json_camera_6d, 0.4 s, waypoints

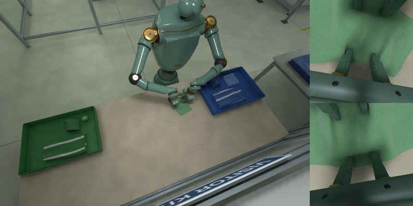R 168 0 1221, 17 38 91, 34 84 -42, 37. L 255 -26 1238, -25 51 83, -33 -85 42, 36. Base. Camera 1094, 4 -46 -89
{"right": {"position": [0.168, 0.000, 1.221], "rotation": [0.925, -0.379, -0.020, 0.337, 0.845, -0.416], "gripper": 0.037}, "left": {"position": [0.255, -0.026, 1.238], "rotation": [-0.909, 0.169, -0.381, -0.332, -0.846, 0.417], "gripper": 0.036}, "base": [0.000, 0.000, 0.000]}

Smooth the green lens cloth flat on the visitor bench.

{"right": {"position": [0.168, -0.003, 1.215], "rotation": [0.925, -0.379, -0.020, 0.337, 0.846, -0.413], "gripper": 0.037}, "left": {"position": [0.256, -0.030, 1.233], "rotation": [-0.909, 0.170, -0.381, -0.332, -0.847, 0.415], "gripper": 0.037}, "base": [0.000, 0.000, 0.000]}
